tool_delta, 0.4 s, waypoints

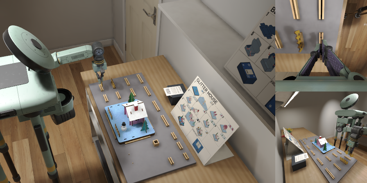R -221 1309 1548, 0 100 0, -93 0 -36, 3. Base. Camera 1405, 1 67 74, 100 -2 0

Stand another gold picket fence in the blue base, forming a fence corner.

R504499491500500495497
